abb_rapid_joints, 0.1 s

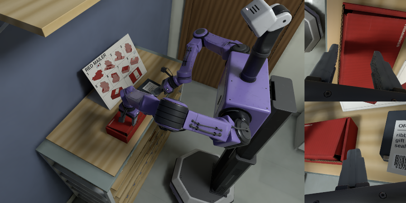R joints 76 46 85 134 -2 87 75, 470 -52 1015, 73 24 -64, 8 -96 -26, 0. L joints 128 22 34 96 -40 -57 -43, 543 155 996, 10 -2 -100, 97 -23 10, 56. Torso joints 824. Base. Camera 253 736 1927, 17 -61 -77, -96 -30 2
T_ROB_R: MoveAbsJ [75.8,45.7,84.9,133.9,-2.2,86.8,75.4], vmax, fine, tool0;
T_ROB_R: g_MoveTo 0.0;
T_ROB_L: MoveAbsJ [127.5,21.5,33.8,96.3,-39.8,-56.8,-42.5], vmax, fine, tool0;
T_ROB_L: g_MoveTo 55.7;
Set_torso [823.9];
Set_base [0.0,0.0,0.0];

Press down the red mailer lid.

T_ROB_R: MoveAbsJ [75.8,45.6,84.9,133.9,-2.2,86.9,75.4], vmax, fine, tool0;
T_ROB_L: MoveAbsJ [122.2,16.2,35.6,90.5,-34.6,-61.0,-42.1], vmax, fine, tool0;
Set_base [0.1,0.0,0.0];
